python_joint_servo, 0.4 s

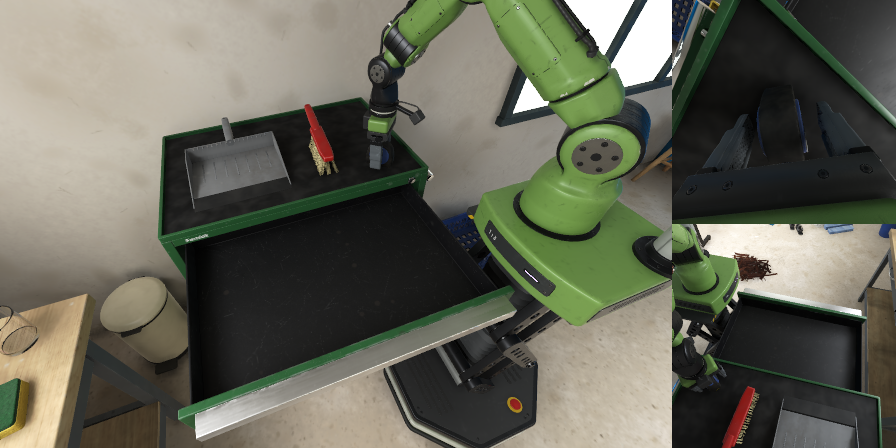R joints 57 44 -9 102 -8 34 -18, 217 -371 986, 0 0 -100, 66 75 0, 75. Torso joints 318. Camera 558 273 1477, -21 -66 -72, -94 34 -4
arm.servo_j([1.000, 0.766, -0.155, 1.784, -0.131, 0.595, -0.319])
arm.gripper.move(0.075)
torso.move(0.318)

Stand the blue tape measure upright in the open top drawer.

arm.servo_j([1.000, 0.766, -0.156, 1.780, -0.131, 0.601, -0.319])
arm.gripper.move(0.026)
